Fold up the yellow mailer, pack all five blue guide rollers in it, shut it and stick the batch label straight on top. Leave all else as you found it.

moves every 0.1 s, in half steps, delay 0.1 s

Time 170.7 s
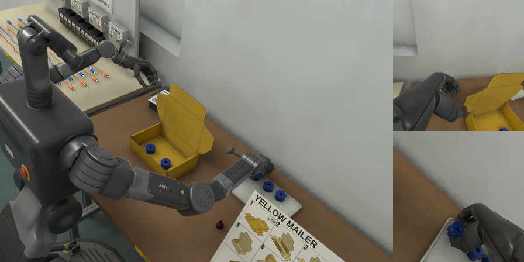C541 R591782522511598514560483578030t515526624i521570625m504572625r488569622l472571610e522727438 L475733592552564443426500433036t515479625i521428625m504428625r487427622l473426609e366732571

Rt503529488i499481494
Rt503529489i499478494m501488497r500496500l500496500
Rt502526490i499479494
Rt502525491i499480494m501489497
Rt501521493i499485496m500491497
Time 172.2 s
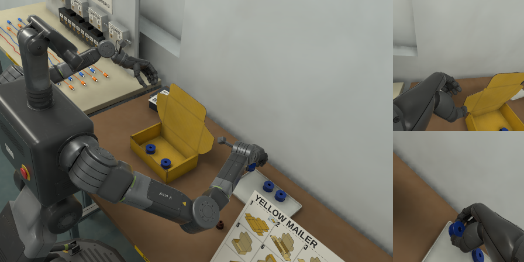C541 R578765517511598514558482580028t515526624i521568625m504570625r488564622l473565610e525725423 L475733592552564443426500433036t515479625i521428625m504428625r487427622l473426609e366732571

R367470454500490503500
R366470458499488501500
R362470468499486501500t502518495
R362470484499482501500
R363476507500478503500t502517495i499489497
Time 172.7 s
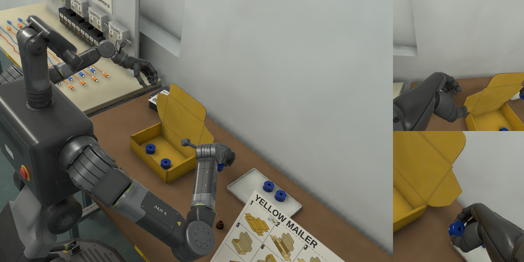C541 R543757507510598516549481585027t515526624i522568625m504570625r488564622l473565610e521726401 L475733592552564443426500433036t515479625i521428625m504428625r487427622l473426609e367732571

R373488537500476503500e499518531
R381500565499474501500
R392508586499474501500
R395516594499474501500
R398518594499474501500
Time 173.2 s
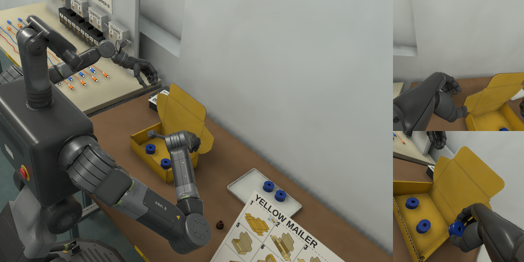C541 R512757520505598517530482594028t515526624i521568625m504570625r488564622l473565610e519732412 L475733592552564443426500433036t515479625i521428625m504428625r487427622l473426609e367732571

R405522586500476500500
R421534571501482501500
R446552549503488500500
R476574521
R493584502e478524486
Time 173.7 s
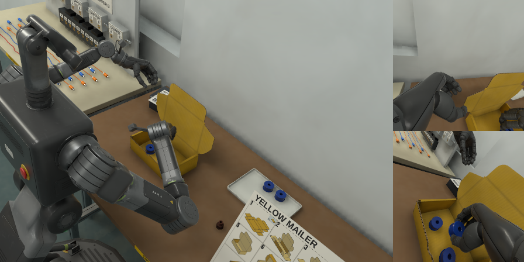C541 R491767539503598517514483598028t515526624i521568625m504570625r488564622l473565610e512741433 L475733592552564443426500433036t515479625i521428625m504428625r487427622l473426609e367732571

R501574496500500500500
R501554496
R500534497
R500518497
hold
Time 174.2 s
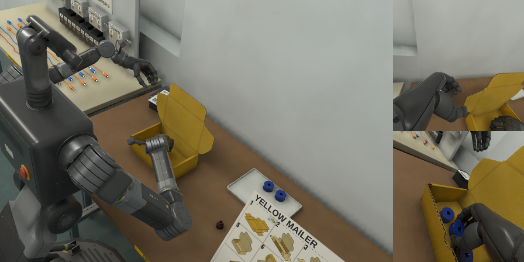C541 R491782539503599517514483598028t515526624i521568625m504570625r488564622l473565610e508746431 L475733592552564443426500433036t515479625i521428625m504428625r487427622l473426609e367732571

R500500497
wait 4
R501500496
hold
hold
hold
Rt501510498i499493499m501495499
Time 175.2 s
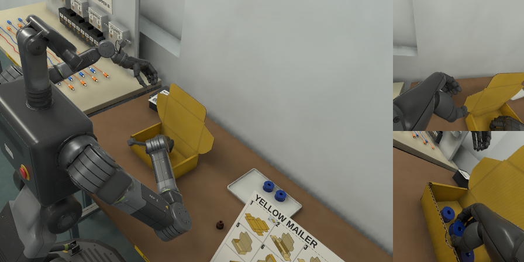C541 R491783538503598517514483598027t515527624i521568625m504570625r488564622l473565610e507746430 L475733592552564443426500433036t515479625i521428625m504428625r487427622l473426609e367732571

R501498499t500502500i500499500m500499500
Rt500499500i500501500m500501500r500501500l500501500
Rt500499500i500501500m500501500r500502500l500502500
Rt500498500i500502500m500502500r500503500l500503500
Rt500498500i500502500m500503500r500503500l500503500
